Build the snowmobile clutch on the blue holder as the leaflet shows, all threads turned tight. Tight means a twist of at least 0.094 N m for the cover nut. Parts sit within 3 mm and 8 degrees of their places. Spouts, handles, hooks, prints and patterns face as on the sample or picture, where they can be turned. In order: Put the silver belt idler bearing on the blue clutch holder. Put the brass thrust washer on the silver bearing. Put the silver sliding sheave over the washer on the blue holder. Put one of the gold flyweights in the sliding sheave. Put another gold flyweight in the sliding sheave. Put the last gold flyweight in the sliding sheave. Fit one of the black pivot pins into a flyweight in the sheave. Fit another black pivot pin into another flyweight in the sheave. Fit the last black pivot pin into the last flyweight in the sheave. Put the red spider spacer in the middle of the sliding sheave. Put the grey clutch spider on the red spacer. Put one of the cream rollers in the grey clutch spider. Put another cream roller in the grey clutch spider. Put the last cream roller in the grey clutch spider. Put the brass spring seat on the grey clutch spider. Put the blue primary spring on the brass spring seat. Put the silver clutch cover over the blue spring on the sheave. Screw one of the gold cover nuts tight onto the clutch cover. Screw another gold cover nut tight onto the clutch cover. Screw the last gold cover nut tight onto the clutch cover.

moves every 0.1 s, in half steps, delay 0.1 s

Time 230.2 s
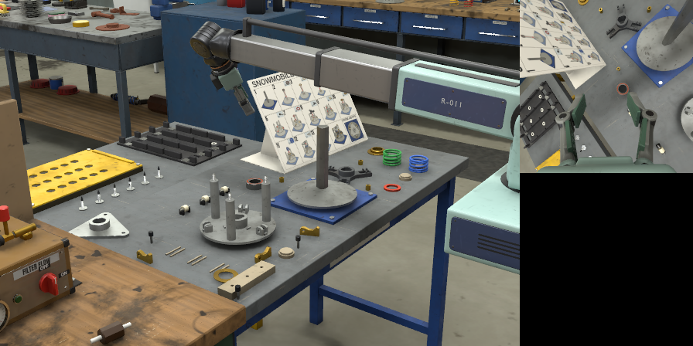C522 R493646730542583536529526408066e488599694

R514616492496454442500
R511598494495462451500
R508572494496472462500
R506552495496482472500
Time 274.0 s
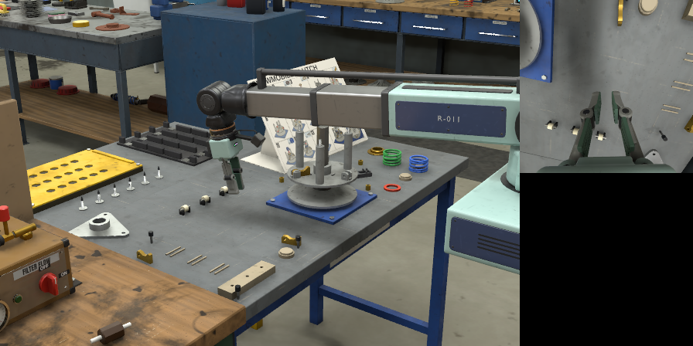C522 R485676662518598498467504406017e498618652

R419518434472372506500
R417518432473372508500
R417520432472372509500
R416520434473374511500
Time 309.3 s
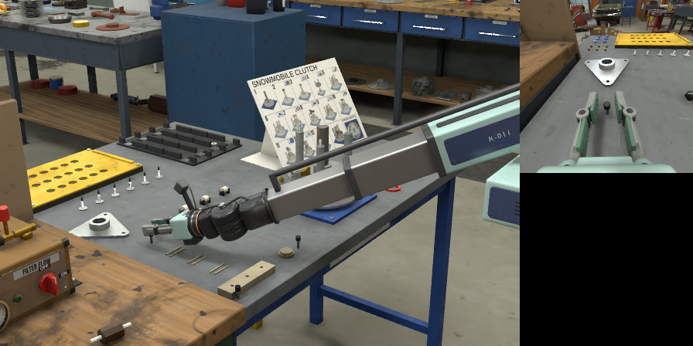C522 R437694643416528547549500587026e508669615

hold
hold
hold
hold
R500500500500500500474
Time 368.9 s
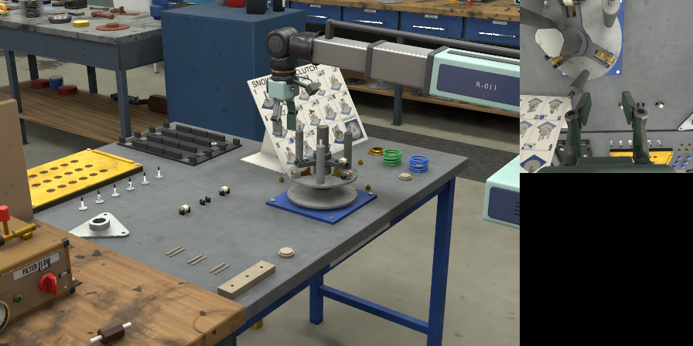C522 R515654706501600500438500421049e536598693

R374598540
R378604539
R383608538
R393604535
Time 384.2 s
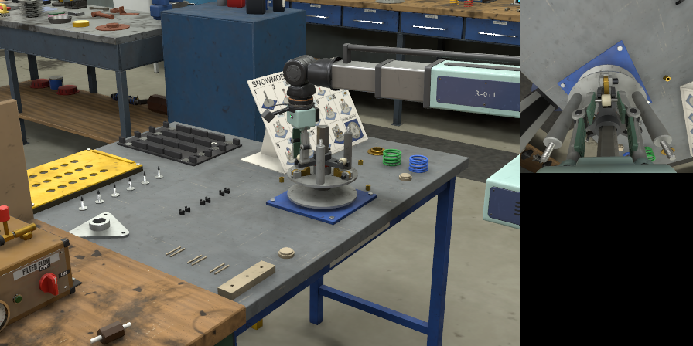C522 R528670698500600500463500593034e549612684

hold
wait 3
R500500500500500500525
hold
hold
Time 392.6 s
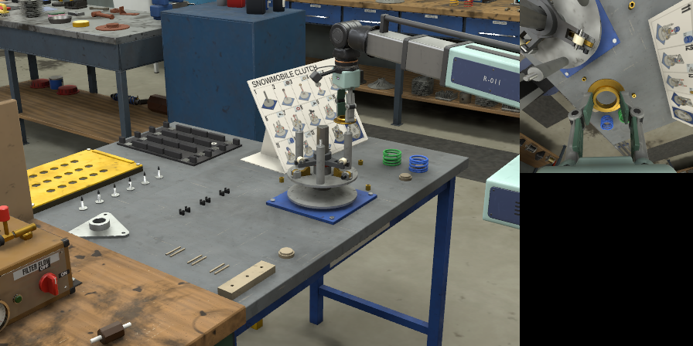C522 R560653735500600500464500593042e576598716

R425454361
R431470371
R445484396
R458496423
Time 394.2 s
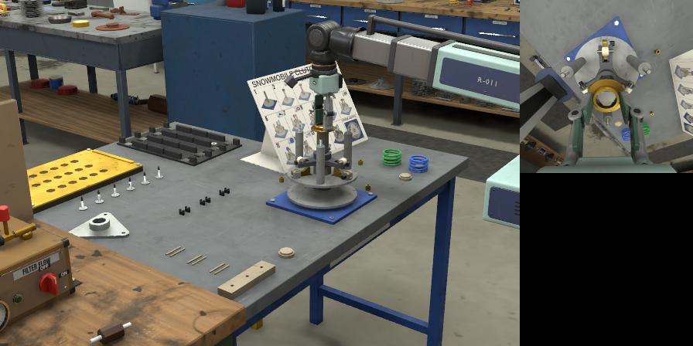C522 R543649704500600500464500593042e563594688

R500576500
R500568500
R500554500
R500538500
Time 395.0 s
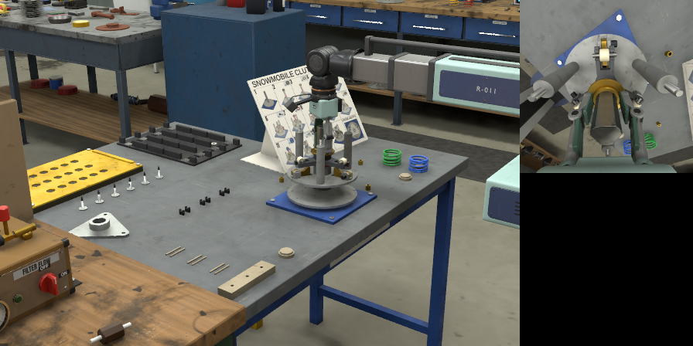C522 R543665704500600500464500593042e563608688

hold
R500500500500500500531
hold
hold
hold
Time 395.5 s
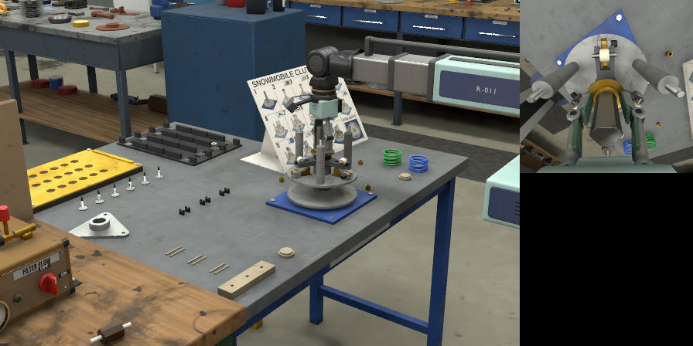C522 R543665704500600500463500593053e563608688

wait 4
R500498500
R500482500
R501466502
R511454507
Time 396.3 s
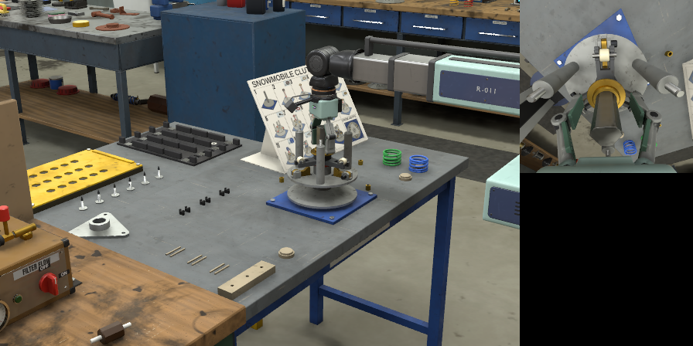C522 R543664704500600500464500593073e563607688

R522452516
R546460533
R568470549
R595480568
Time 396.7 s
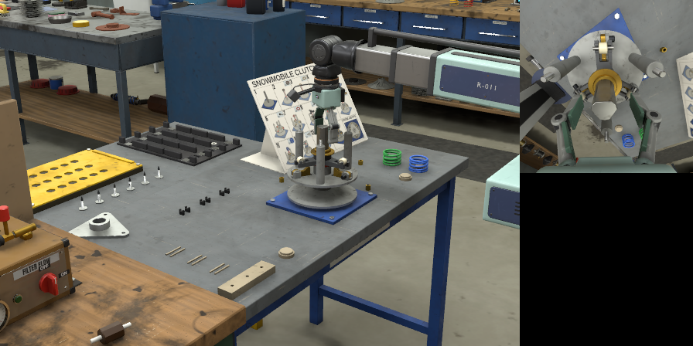C522 R546657705500600500464500593073e565602690

R615488580
R627498589
R632510592
R633522594
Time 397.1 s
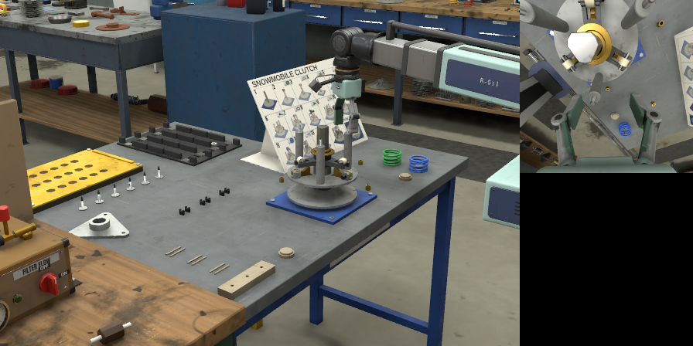C522 R562655717500600500464500593073e579599699

R633534594
R629544592
R628554590
R624564589
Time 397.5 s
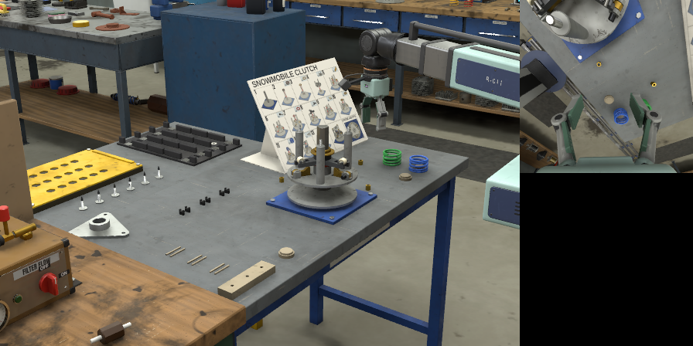C522 R583659732499600499463500593073e597603711

R622572585
R618580583
R614584581
R603584574
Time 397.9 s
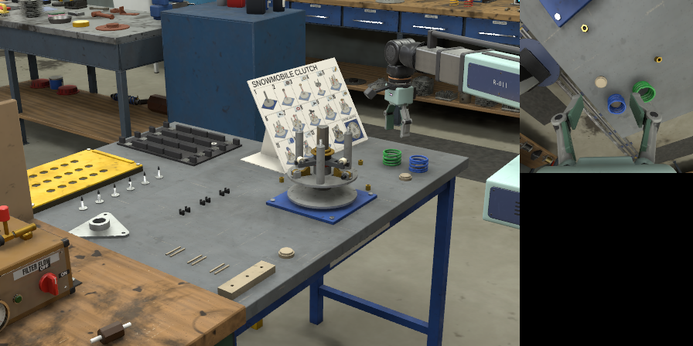C522 R602670745499600499463500593073e613612723

R590578564
R571564549
R551548534
R530528520
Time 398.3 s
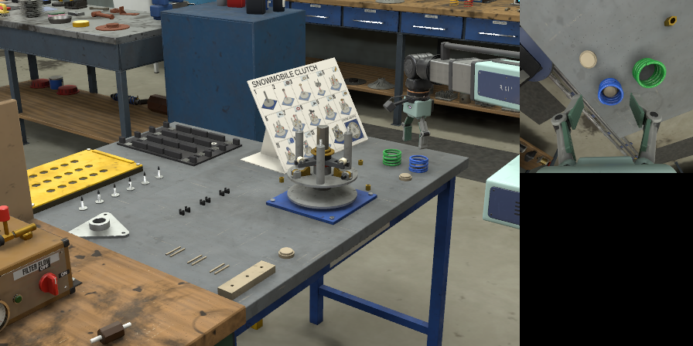C522 R617682756500600500464500593073e625623733

hold
R505506504
hold
hold
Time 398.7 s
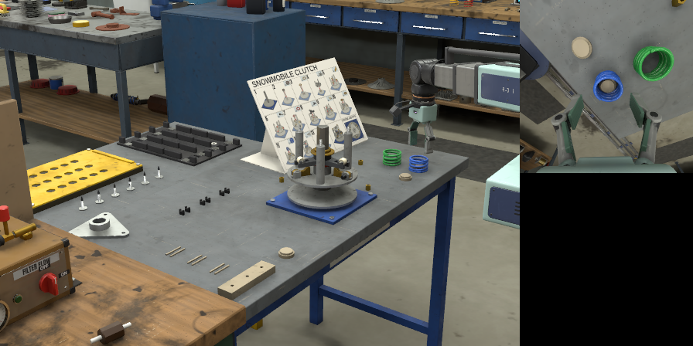C522 R621686759500600500463500593073e628626735

hold
R498514501
R498528504
R496546505
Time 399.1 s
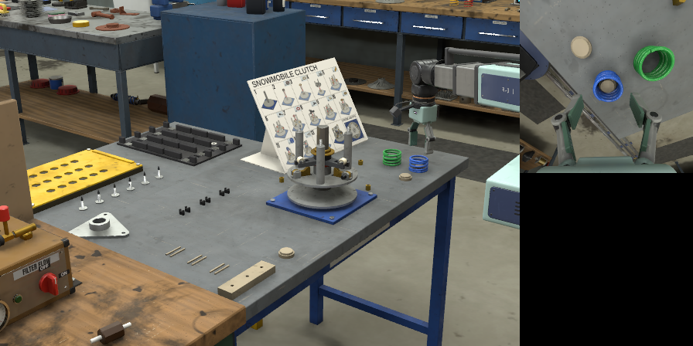C522 R621687759500600500463500593073e628626735

R496554505
R497554502
R500550500
R500538500
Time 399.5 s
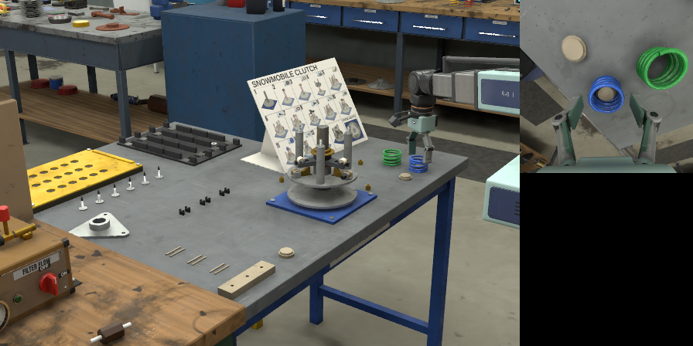C522 R620695759500600500463500593073e627632736

R500530500
R500518500
hold
hold
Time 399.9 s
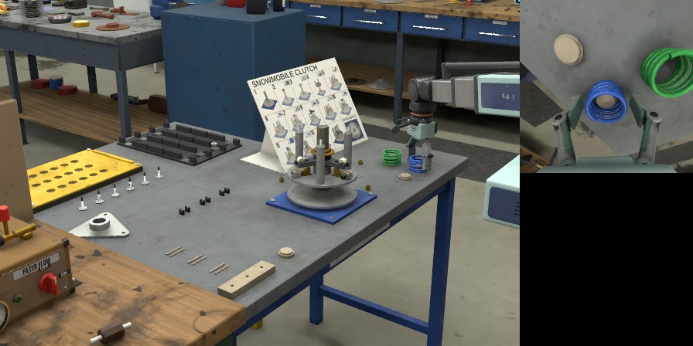C522 R620700759500600500464500593073e627637736

hold
hold
R500500500500500500471
hold
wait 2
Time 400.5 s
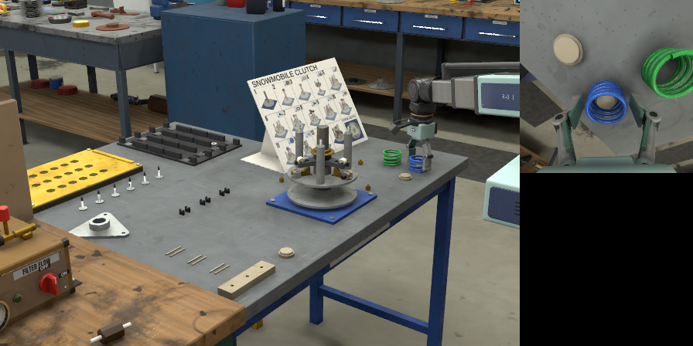C522 R620700759500600500464500593066e627637736

hold
hold
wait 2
R500482500
R499460498
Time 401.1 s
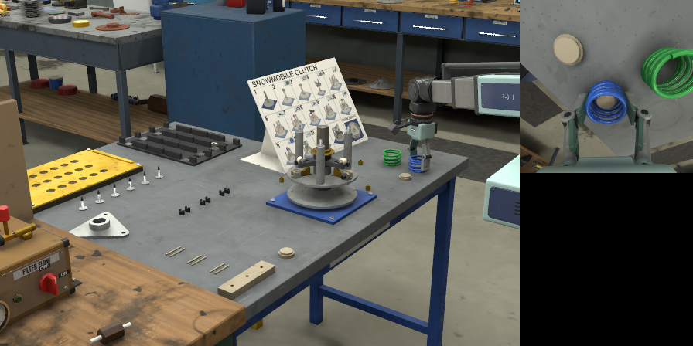C522 R620700759500600500463500593057e627637736

R494428495
R483406488
R461396472
R441396457
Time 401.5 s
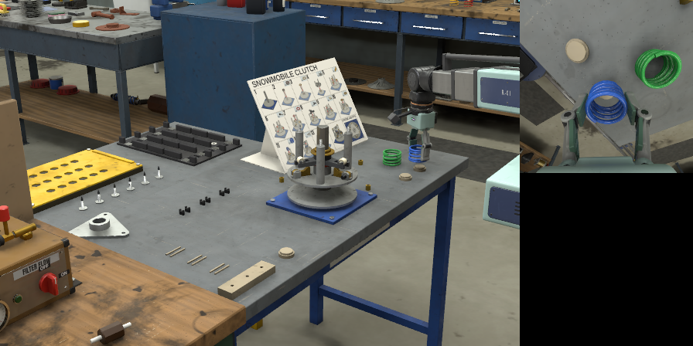C522 R619689758500600500463500593057e627630735

R419396441
R406396431
R396396424
R390398420
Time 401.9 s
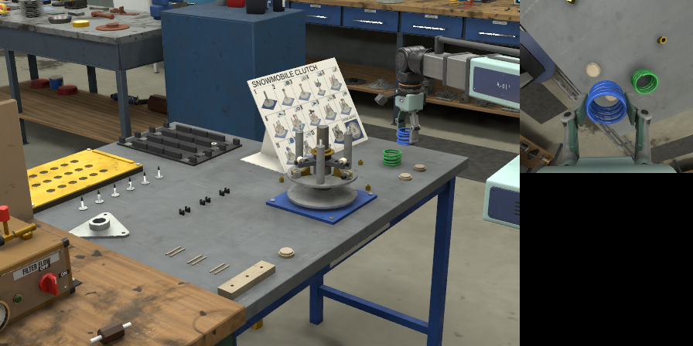C522 R607673750500600500463500593057e618616728

R386404419
R384410415
R380418413
R377424410
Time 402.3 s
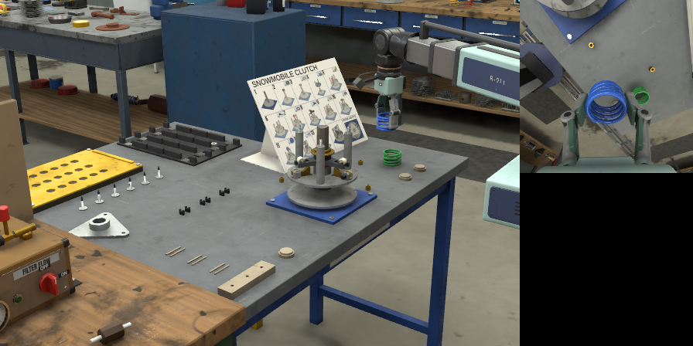C522 R589658737500600500464500593057e603603717

R373434408
R371442405
R367454403
R367464403
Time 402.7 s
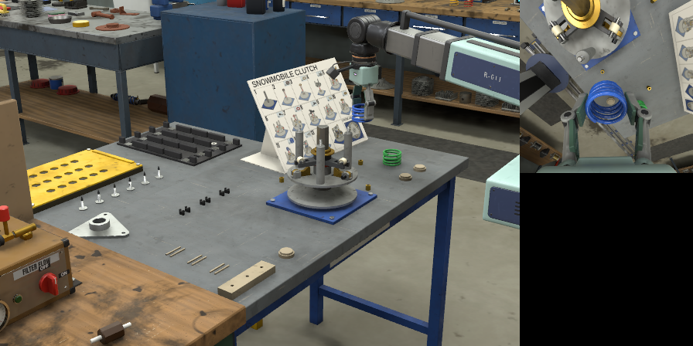C522 R569647722500600500464500593057e587594705

R373476408
R386486419
R410492436
R435496452
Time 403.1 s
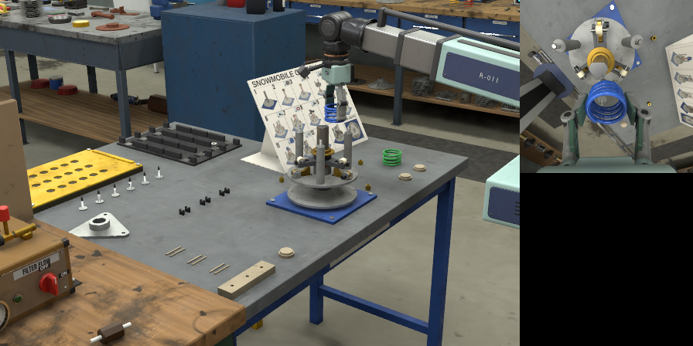C522 R550644708500600500464500593057e570590693

R461498472
R482500486
hold
hold
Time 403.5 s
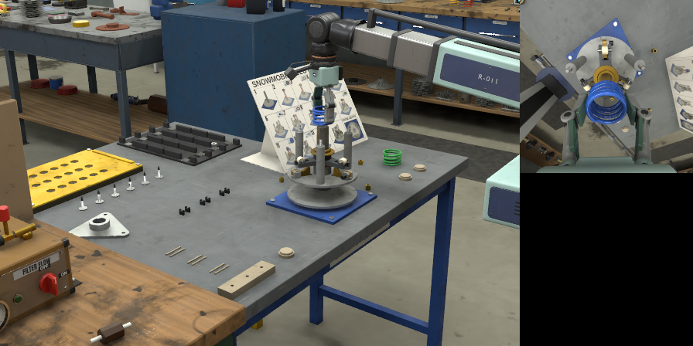C522 R543643704500600500464500593057e563590688

hold
R500516500
R500534500
R500560500
R500576500
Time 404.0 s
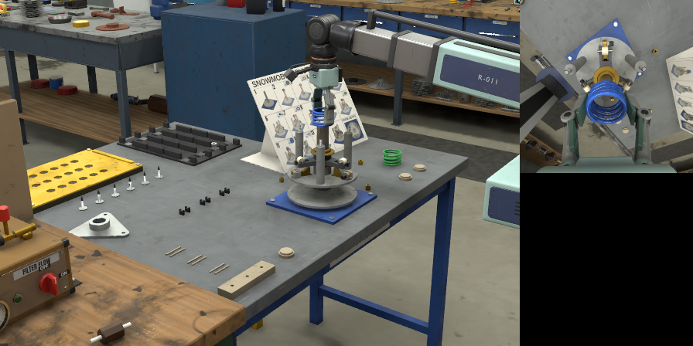C522 R543645704500600500464500593057e563591688

R500576500
R499568498
R499550498
R502536499
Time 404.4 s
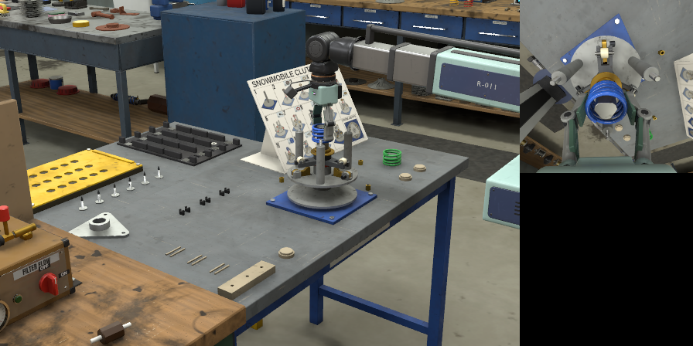C522 R543657704500600500464500593057e563601688

R500526500
R502520499
R500512500
R500506500
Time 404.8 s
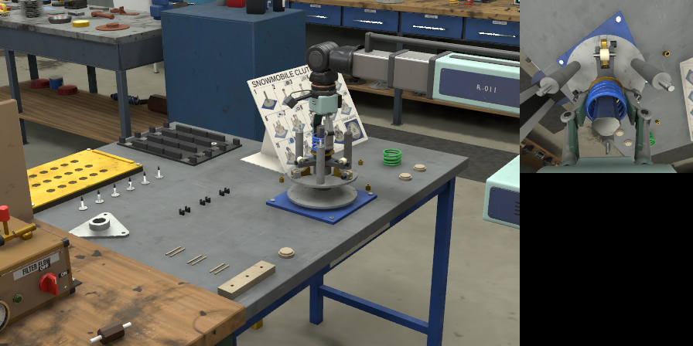C522 R543662704500600500464500593057e563606688

hold
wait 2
R500502500500500500512
hold
hold
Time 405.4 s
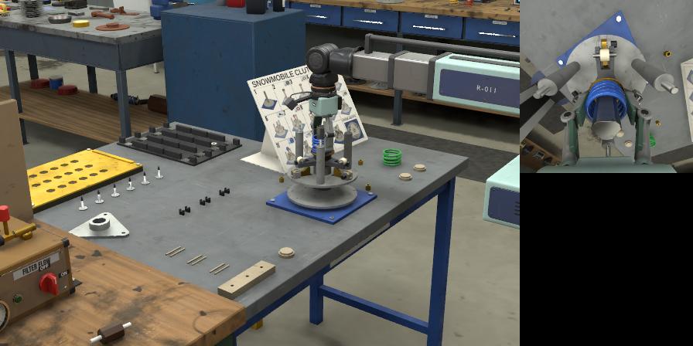C522 R543663703500600500464500593057e563606688

hold
R500500500
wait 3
R500496500
R500480500
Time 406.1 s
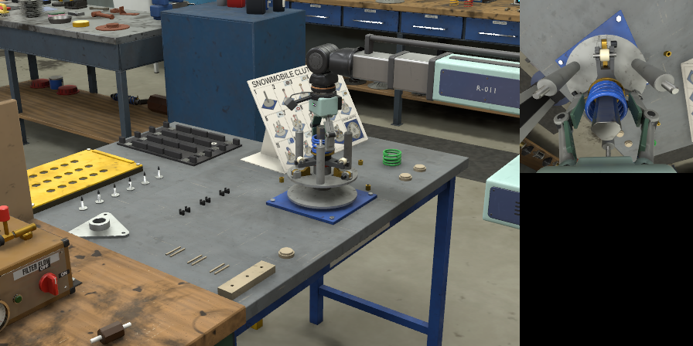C522 R543663703500600500464500593069e563606688

R497462500
R488452497
R474454492500502503500
R446466486501504504500
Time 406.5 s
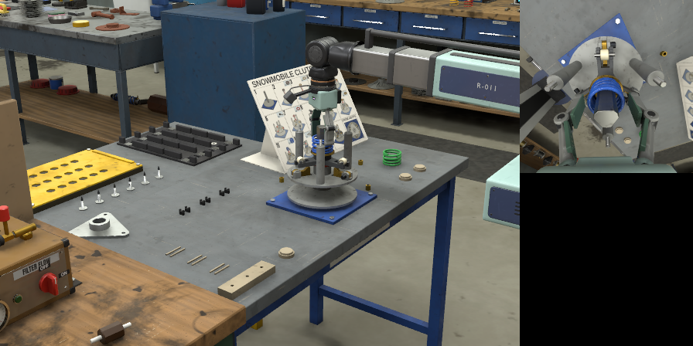C522 R542658703500600500464500593069e562603688

R416476479499506506500
R380488469499508508500
R352498463499510511500
R336510458500512513500
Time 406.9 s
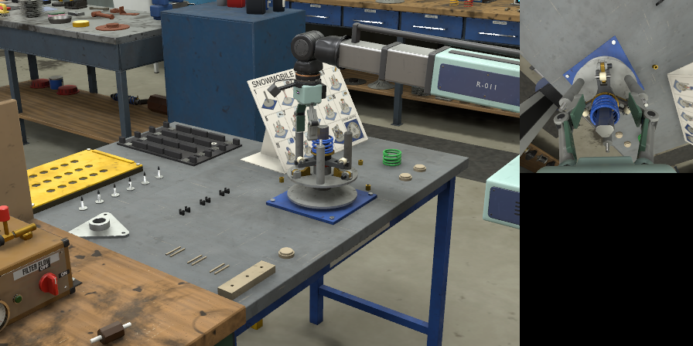C522 R529654700497600500467499594069e554599686

R329518455500512513500
R328524454498512514500
R328530454498512514500
R328534454498512514500
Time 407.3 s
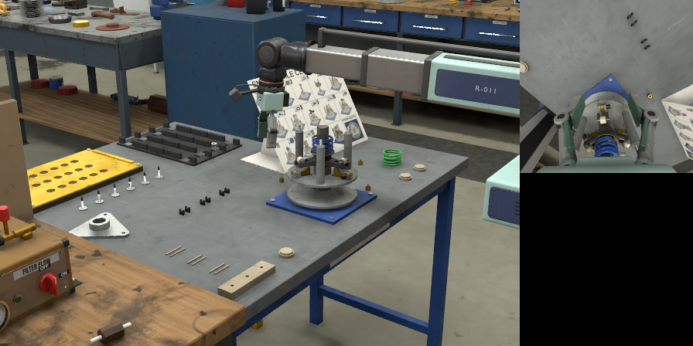C522 R503657693490599500473497596069e533601682

R329538455498512514500
R329542455498512514500
R329544455497512515500
R330546457497512515500
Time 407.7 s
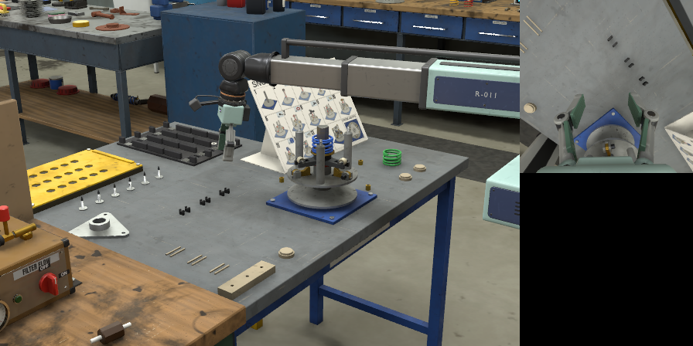C522 R476663686483599500480496598069e511606676

R332548456497512515500
R332550456497512512500
R332550456497510512500
R332552456497510512500
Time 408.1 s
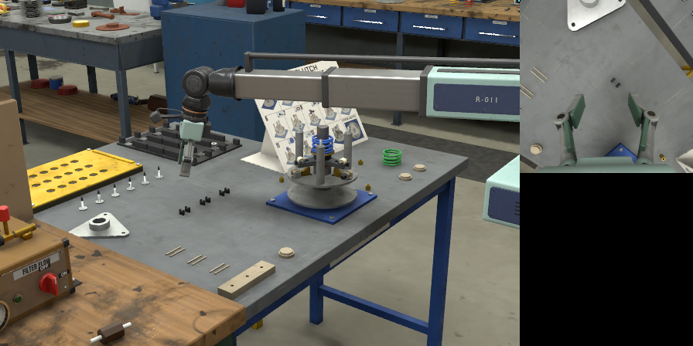C522 R449670679476597500486497599069e489613672

R333554457495510514500
R335554456497512515500
R336556458495512514500
R344554459497510512500
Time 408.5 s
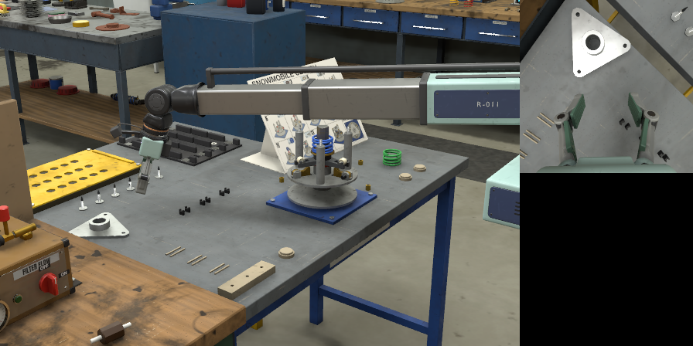C522 R423679672469595499492498600069e467621666

R361548464497510512500
R388536470
R420528478498506507500
R453516488
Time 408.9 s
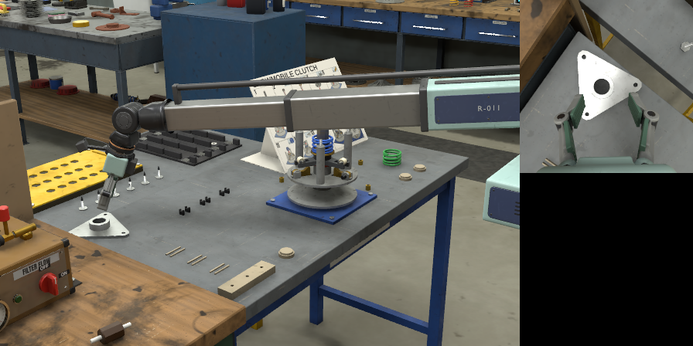C522 R402686667464593500497499600069e448630661

hold
hold
hold
R499500498
hold
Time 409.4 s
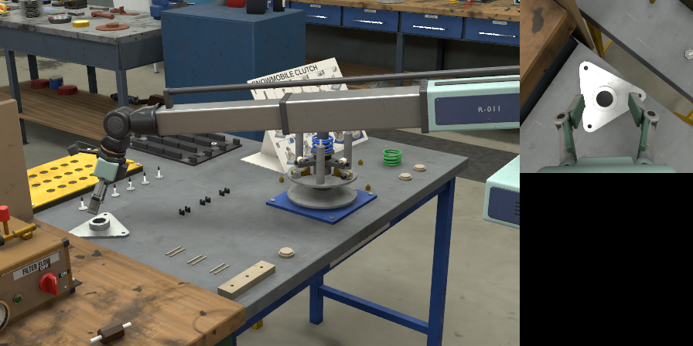C522 R398687666463593499499500600069e443632660

R499502498
R500518497
R502536496500498500500
R504552495
R504556495
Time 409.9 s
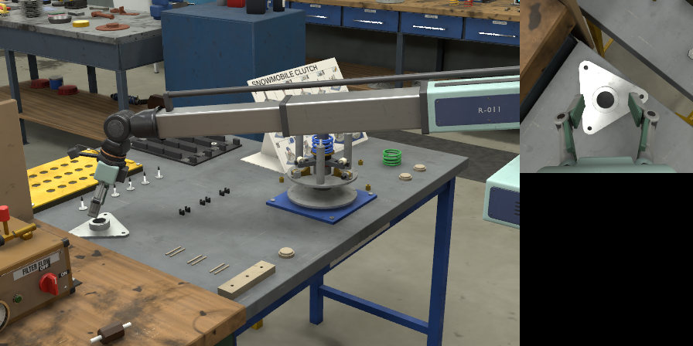C522 R398690665463593499498500600069e443634660

R502550496
R502538499
R500524500
hold
